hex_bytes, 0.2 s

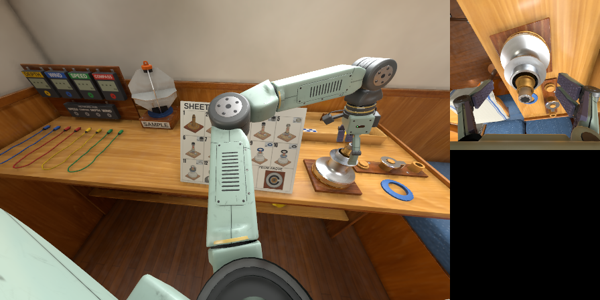R 418 346 377, 25 96 -10, 35 0 94, 111. Base. Camera 1339, 0 67 74, 100 0 0

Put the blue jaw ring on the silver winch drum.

79C80572482981A86A139800800800
